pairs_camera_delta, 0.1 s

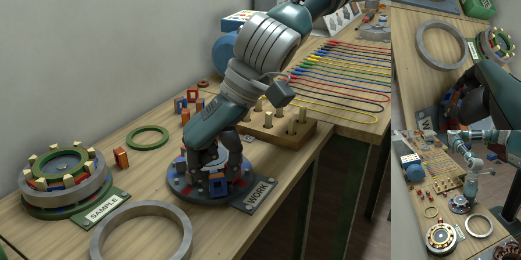R 35 77 564, 18 84 51, -97 23 -3, 13, tips 16 27 124, 15 66 125, 6 45 62, -10 42 56, -22 41 51. Base. Camera 418, -6 -86 -51

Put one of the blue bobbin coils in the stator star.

position x=+0 y=+1 z=+1 rotation rx=+0.0 ry=-0.1 rz=+0.0 grip=-13 thumb thumb_x=+2 thumb_y=+19 thumb_z=-5 index index_x=+3 index_y=-18 index_z=-6 middle middle_x=+0 middle_y=+0 middle_z=+0 ring ring_x=+0 ring_y=+1 ring_z=-1 little little_x=+0 little_y=+0 little_z=+0 | base forward=+0 left=+0 turn_left=+0.0
